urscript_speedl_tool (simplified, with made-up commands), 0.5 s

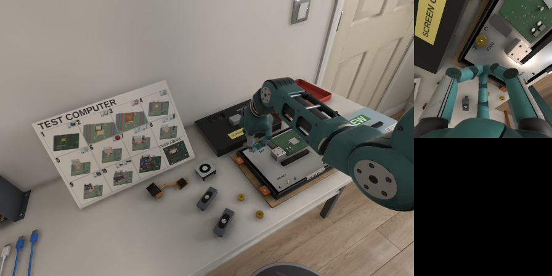R 97 486 471, 0 100 -1, 51 -1 -86, 0, tips 0 -8 151, 7 4 151, -7 4 151. Base. Camera 559, -9 67 74, 99 13 0

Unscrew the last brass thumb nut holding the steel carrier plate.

speedl(in_tool([0.066, -0.047, 0.034, 0.00, 0.00, 0.23]), a=5)
rq_move(247)
set_thumb([0.000, -0.011, 0.006])
set_index([0.014, 0.008, 0.009])
set_middle([-0.014, 0.008, 0.009])
set_base([0.000, 0.000, 0.000])
